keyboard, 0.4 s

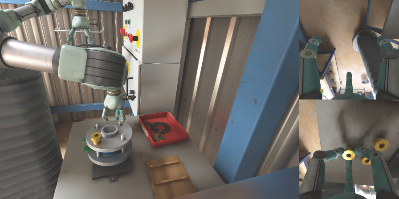R -141 432 632, -1 100 0, -7 0 -100, 26, tips 0 -22 145, 18 10 145, -18 10 145. L -372 133 954, 0 100 0, 71 0 -71, 142, tips 0 82 147, 71 -41 147, -71 -41 147. Base. Camera 462, 2 43 90, 100 -5 0

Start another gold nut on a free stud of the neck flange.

R> r9 x14 thumb 0 -5 2 index 5 2 3 middle -5 3 3
